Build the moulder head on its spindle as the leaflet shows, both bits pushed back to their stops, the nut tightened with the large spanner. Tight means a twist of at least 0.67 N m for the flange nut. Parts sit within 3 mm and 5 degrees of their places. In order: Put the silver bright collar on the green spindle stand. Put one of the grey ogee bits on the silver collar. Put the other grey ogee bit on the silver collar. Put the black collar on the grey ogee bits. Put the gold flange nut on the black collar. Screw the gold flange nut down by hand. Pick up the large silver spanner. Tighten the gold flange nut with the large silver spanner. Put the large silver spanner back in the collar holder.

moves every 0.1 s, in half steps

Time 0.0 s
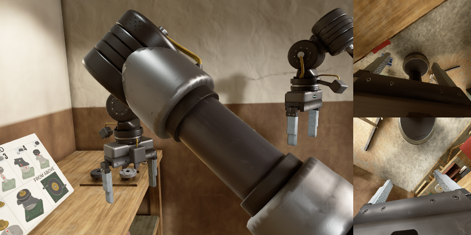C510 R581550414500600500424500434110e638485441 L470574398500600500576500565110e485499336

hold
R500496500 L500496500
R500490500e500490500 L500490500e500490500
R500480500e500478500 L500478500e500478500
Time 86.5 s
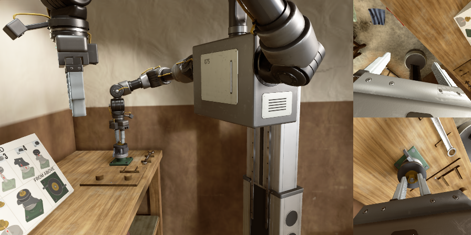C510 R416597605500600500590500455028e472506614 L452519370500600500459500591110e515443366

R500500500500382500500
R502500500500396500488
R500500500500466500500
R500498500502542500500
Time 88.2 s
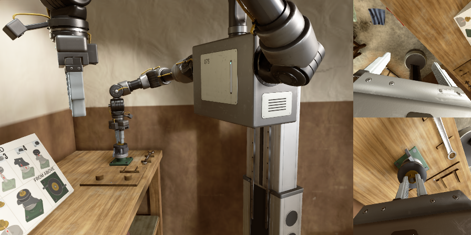C510 R416597605500600500588500453018e472507614 L451519370500600500459500591110e515443366

R502498500500536500500
R502498500500546500500
R502498500500546500500
R502498500500546500500
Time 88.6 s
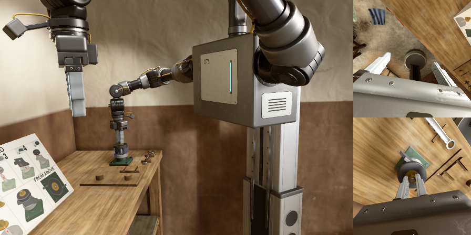C510 R416597605500600500571500430018e472507614 L451519370500600500459500591110e515443366

R502498500500544500500
R502498500500500500500
hold
hold
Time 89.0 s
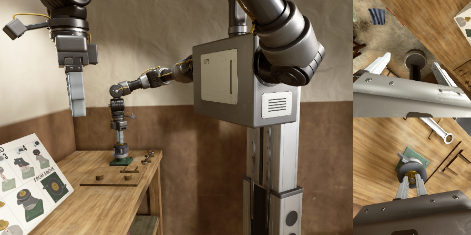C510 R416597605500600500564500423019e472507614 L451519370500600500459500591110e515443366

hold
hold
R502498500500500500511
hold
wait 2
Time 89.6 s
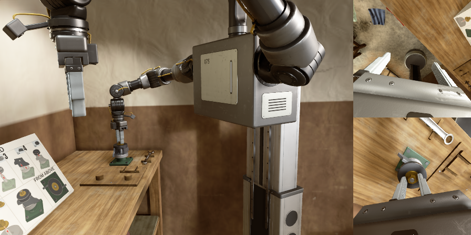C510 R416597605500600500565500424029e472507614 L451519370500600500459500591110e515443366

hold
R500490500
R500474500500500500512
R515470508500488500500
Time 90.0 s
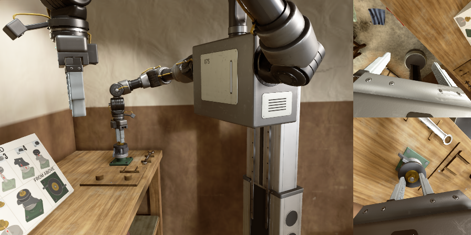C510 R416595605500600500565500424042e472506614 L451519370500600500459500591110e515443366

R541480518500470500500
R571500529500452500500
R591520536500440500500
R602532541498434500500
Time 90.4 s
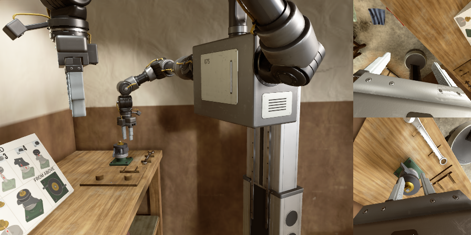C510 R426593609500600501581500442041e480491618 L452519370500600500459500591110e515443366

R602540541498434500500
R591544538500446500500
R580550532500462500500
R561544525500474500500
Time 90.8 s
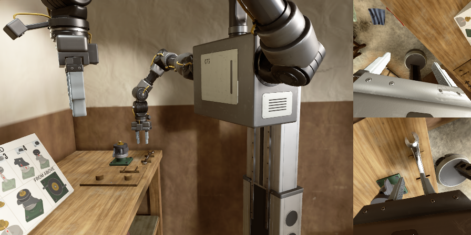C510 R446602617500600500598500481041e484482619 L452519370500600500459500591110e515443366

R546536521500482500500
R526522512500490500500
hold
hold
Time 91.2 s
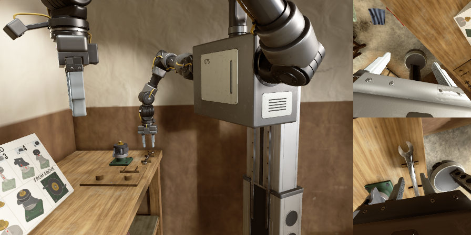C510 R455609621500600500600500492041e484483619 L452519370500600500459500591110e515443366

hold
hold
R500500500
R498502500
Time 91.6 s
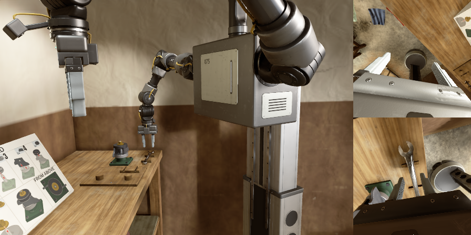C510 R455609621500600500600500492041e484483619 L452519370500600500459500591110e515443366

hold
hold
R500500498 Le501508508
R500510498
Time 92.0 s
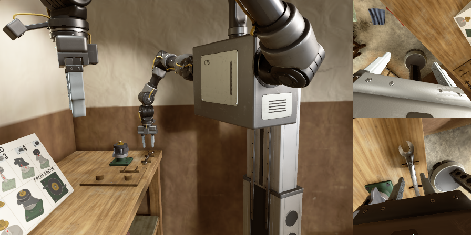C510 R454610621500600500600500492041e484484619 L452520370500600500459500591110e515444366

R500522498
R502536498
R502550498
R502552498
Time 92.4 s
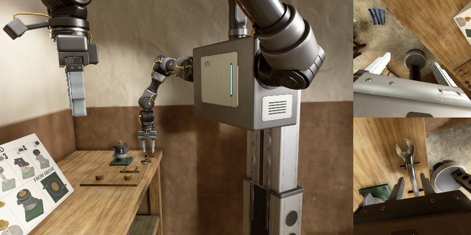C510 R454618620500600500600500492041e483490619 L452519370500600500459500591110e515444367

R500544500
R500530500
R502520500
R502510500
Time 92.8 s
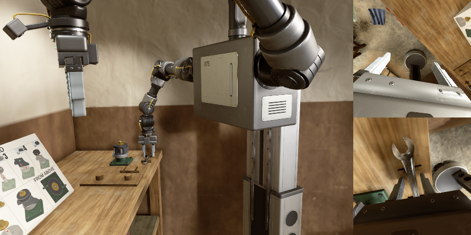C510 R454624620500600500600500492041e481497619 L452519370500600500459500591110e515444367

hold
hold
R500498500498500500460
R500500500498500500460
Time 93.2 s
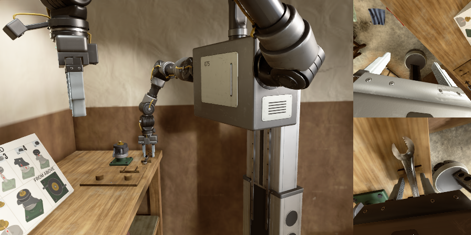C510 R454624621500600499600500492040e481497619 L452519370500600500459500591110e515444367

R500500500500500500460
R500500500500500500467
hold
hold
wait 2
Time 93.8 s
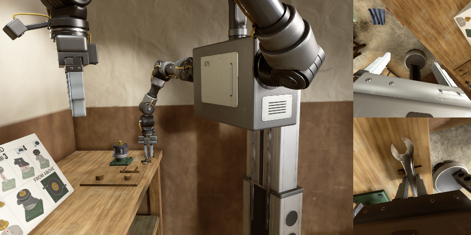C510 R454624621500600499600500492020e481497619 L452519370500600500459500591110e515444367

R502480500
R500458498
R493434491
R482422476500498500500
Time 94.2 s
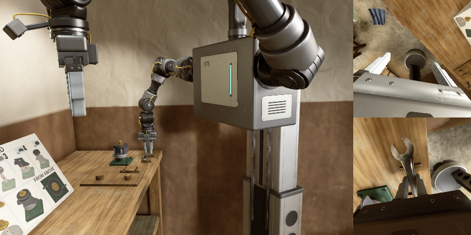C510 R454617620500600500600500492020e482490619 L451519370500600500459500591110e515444367

R458422454
R437430433500496500500
R425436423500494500500
R422438419500494500500
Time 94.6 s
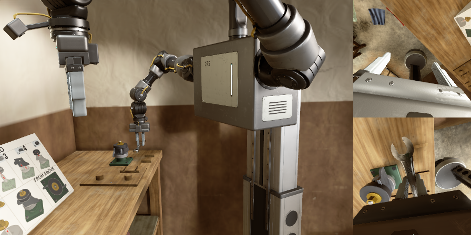C510 R442601608500600500600500495020e483485619 L452519370500600500459500591110e515444367

R422442419500494498500
R424446419
R427468422500496500500
R432496430500496500500
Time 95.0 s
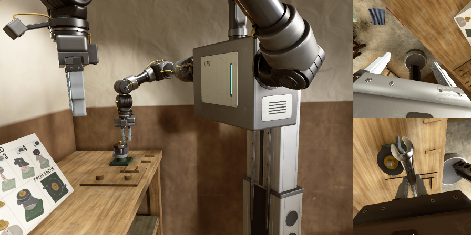C510 R426591591500600500600500499020e476499617 L452519370500600500459500591110e515444367

R449516443500496500500e452590467
R463518457e463550471
R480510479e477514483
R495502493e493500495
